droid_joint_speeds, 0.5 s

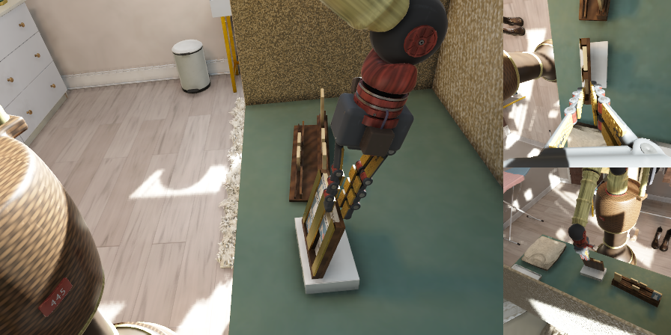R joints -25 41 24 67 0 62 91, 611 267 189, -23 -11 -97, 88 39 -26, 14. Torso joints 299. Camera 691 -162 632, -36 68 -64, 92 37 -12

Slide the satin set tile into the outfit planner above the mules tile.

[0.00, -0.01, -0.01, 0.00, 0.00, 0.02, 0.00, 0.77, 0.000]
